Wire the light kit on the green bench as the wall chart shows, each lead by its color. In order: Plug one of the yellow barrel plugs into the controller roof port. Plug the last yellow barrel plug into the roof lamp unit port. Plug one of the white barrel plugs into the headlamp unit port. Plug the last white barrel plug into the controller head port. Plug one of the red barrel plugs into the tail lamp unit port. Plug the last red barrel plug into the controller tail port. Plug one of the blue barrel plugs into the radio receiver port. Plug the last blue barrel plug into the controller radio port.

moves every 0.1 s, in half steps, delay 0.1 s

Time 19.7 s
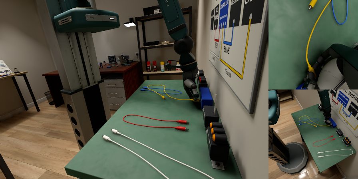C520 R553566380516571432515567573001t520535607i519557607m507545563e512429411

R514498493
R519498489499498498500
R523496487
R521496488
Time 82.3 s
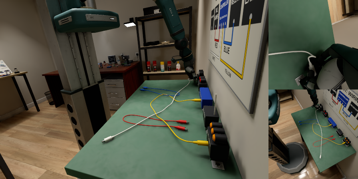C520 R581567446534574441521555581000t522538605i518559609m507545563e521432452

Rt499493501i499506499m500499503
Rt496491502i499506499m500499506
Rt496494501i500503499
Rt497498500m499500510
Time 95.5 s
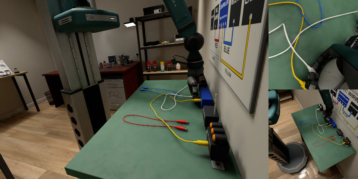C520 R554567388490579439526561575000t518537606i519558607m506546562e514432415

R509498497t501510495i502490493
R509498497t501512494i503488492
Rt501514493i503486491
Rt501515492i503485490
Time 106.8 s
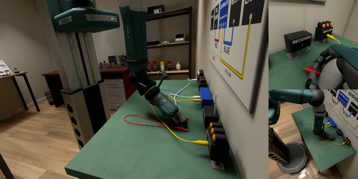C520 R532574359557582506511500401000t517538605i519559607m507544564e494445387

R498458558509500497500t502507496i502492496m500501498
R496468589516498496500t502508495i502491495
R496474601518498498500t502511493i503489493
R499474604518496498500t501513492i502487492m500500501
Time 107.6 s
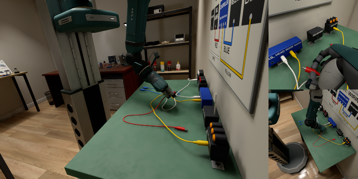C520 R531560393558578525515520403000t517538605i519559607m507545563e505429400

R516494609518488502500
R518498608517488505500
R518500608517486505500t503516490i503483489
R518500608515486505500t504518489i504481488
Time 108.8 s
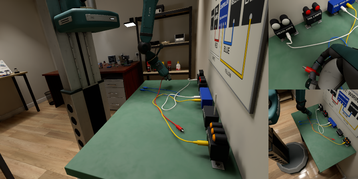C520 R541559460537570561528554421000t518538606i518558608m507545563e520421451

R533504416511542513500
R531506402510544511500
R527506397508544510500
R529506398508542510500
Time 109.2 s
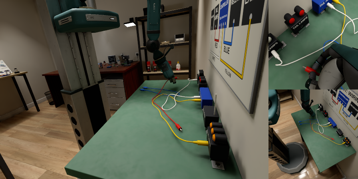C520 R549560446548569555499563422000t518538606i518558608m507545563e520419441

R533512409507534508500
R537518425504524505500
R537522450503514501500
R532524471
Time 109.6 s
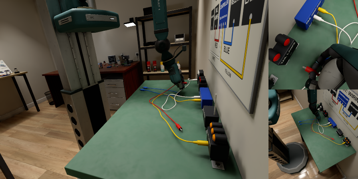C520 R557563427557569545476566429000t518538606i518558608m507545563e518422429

R524516485500502500500
R516510490t502515491i503485490m500500499
Rt501511494i502489493
Rt501508496i502491495
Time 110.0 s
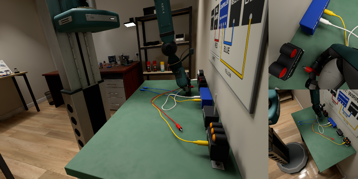C520 R563567423558569544474566430000t518538606i519558608m507545563e518427428

hold
hold
R502500499
R504500501500502500500
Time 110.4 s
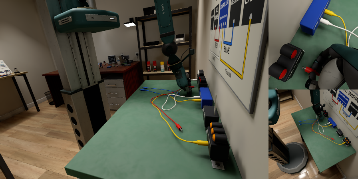C520 R563567423558569543474566430000t517537606i520558608m507545562e518427428

R508500499
R512500498501504497500
R512500498
R511500496
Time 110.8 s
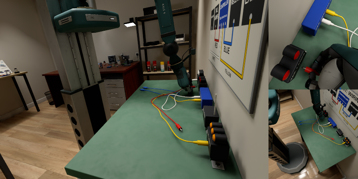C520 R564567423559568543473567430000t517537606i520558608m507545562e518427428

R511498496
R509498497
R509498497t502510495i501490494m500500501
R509498497t502512493i501488493
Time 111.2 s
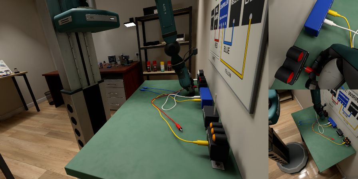C520 R566567422559568543473567431000t517537606i520558608m507545562e518428428

Rt502513492i501487491
Rt503515491i502485490
Rt503517489i502483488
R508496499t504518488i501481486
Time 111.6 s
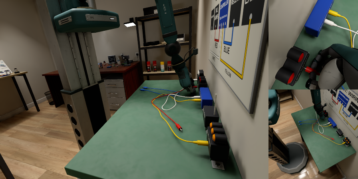C520 R566567422559568542473567431000t517538605i522559609m507545563e518428428

hold
R508498499500500500500i504481487
R512498498501502502500
R518496496503504501500
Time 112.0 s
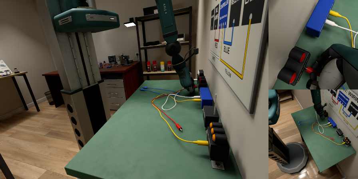C520 R567567422559568543473567431000t516538605i518558608m507545563e518428428

R523496494
R525496493
hold
hold
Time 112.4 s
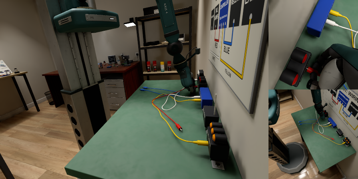C520 R568567422559569542471567432000t515538605i518558608m507545563e518428428

hold
R508498499t504513493i503486492
R502500499t501504498i501496498
R502500499500500500500t500499500i500501500
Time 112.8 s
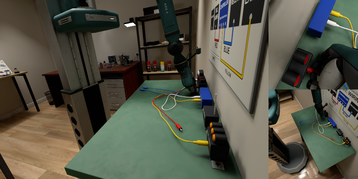C520 R569567422560568542471567432000t515538605i518558608m507545563e518428428

R502500499t500497500i500503500
Rt500494500i499505500
Rt501491502i499506500m500499505
Rt502493502m500499506
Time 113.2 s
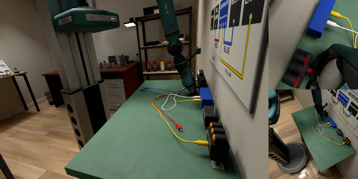C520 R569567421560568542471567432003t515535605i518561608m507545563e518428428

Rt502497501i500502500m500500506
R495496498m499500506
R492490494m499499505
R480478490m500499504
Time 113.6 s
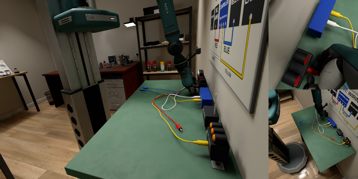C520 R569567421560568542471567432011t517529607i518566608m507544570e518428428

R464468489497496499500m500500502
R446464492490480497500m500500501
R435468491482462498500
R441482466473450497500
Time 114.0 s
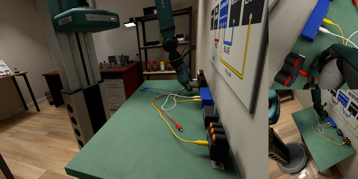C520 R561561419558569543476565428011t517529607i518566608m506544574e517420425

R452496438467446497500
R458502426466446500500
R460504425463446503500
R460502425461446503500
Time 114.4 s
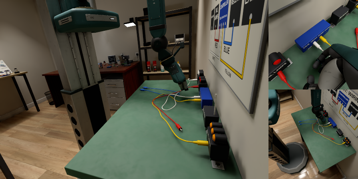C520 R549559408541579546508547412011t517529607i518566608m506543574e513418415

R461500427460448506500
R461500427458448509500
R461500427457448511500
R462498429458450513500
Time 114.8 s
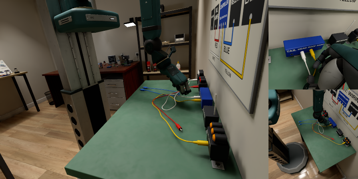C520 R540559392521592533543521412011t517529607i518566608m506543574e507418404

R462500431459452515500
R465504432457452516500
R465508432455452518500
R463514433456454520500
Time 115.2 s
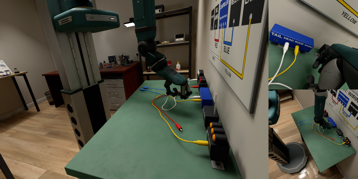C520 R532560377504600507571502430011t517529607i518566608m506543574e501419395

R464518434457456522500
R466522440459460523500
R472522446465464521500
R478518463474474516500
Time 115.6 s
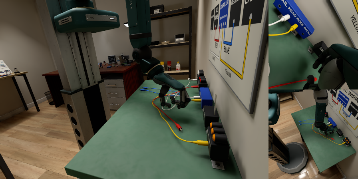C520 R524563362491596475590497457011t517529607i518566608m506543574e496425389

R485510476483484511500
R492504488
hold
hold
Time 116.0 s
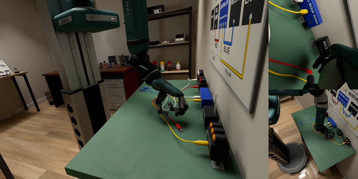C520 R521566355487591460595500470011t517529607i518566608m506543574e494428387

hold
R504504494496496501500
R510512486492494501500
R517522475488490502500
R521528469484488504500
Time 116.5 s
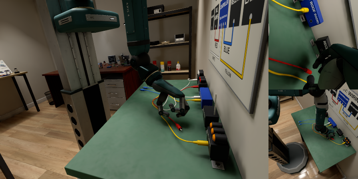C520 R522567354488590457596500472011t517529607i518566608m506543574e494430386

R515532478489490504500
R507532491t500502500i500498500
R502524499t501504498i501495498m500500499
R500514500t500503500i500496500m500500501
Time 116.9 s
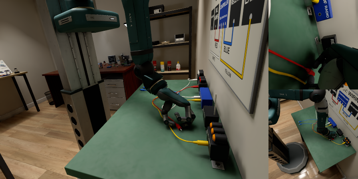C520 R525573349489586450598501479010t517529607i518565608m506543574e494439386

R498508501t501505498i501495498m500500499
R499508503500500500500t501509496i501491496m500500497
Rt502516492i503486492
Rt502516492i503485493m500500497
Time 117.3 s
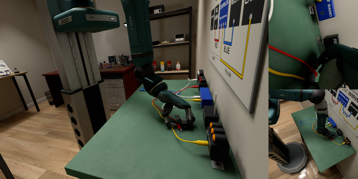C520 R525575349489586450598500479001t518535604i519560605m506543572e494440387

R496504501t502516492m500500497
Ri503484492m500500497
Rt503517490m500500497
Rm500500497
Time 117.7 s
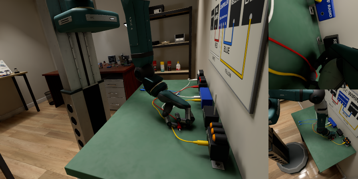C520 R525575349489586450598500479000t517536605i518559606m506543568e494440387

hold
R498502501499498503500m500500497
R498496501499496504500
R499482503500490511500
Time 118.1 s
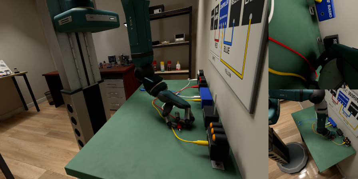C520 R525574349489586449598500479000t518537605i518559607m506543565e494440387

R502462506498484518500t502515490m500501499
R509448520497474522500t500512493i502488494m500501498
R518444545497466527500t500508495i502492496
R525450563497460527500m500501499
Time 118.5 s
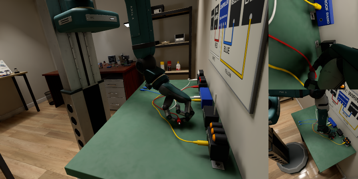C520 R526567351486583446599512491000t519536606i518559607m506544563e496431388

R530462572496458525500t500510494i502491495
R530476572496458525500t500512492i502489493
R530488572498458524500t501514492i502487492
R530496572497458522500t501515490i502485490
